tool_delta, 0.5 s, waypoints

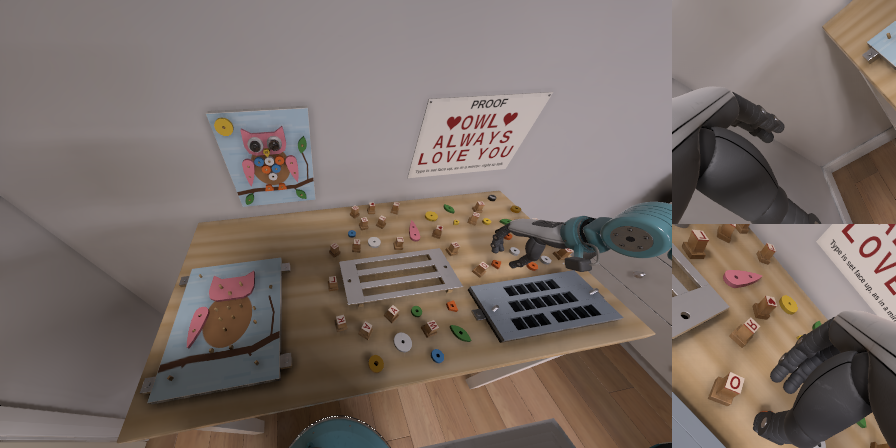R 409 439 321, 0 100 0, -32 0 95, 31, tips 15 24 125, 21 70 126, 4 70 125. L -492 351 44, 0 100 0, 32 0 -95, 96, tips 15 12 123, 21 -106 124, 4 -106 125. Base. Head -9 46. Camera 518, 0 72 70, 100 0 0

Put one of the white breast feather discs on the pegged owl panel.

R330477514500499540500t500500500i500500500m500500500 L500500500 B500500500 E499500
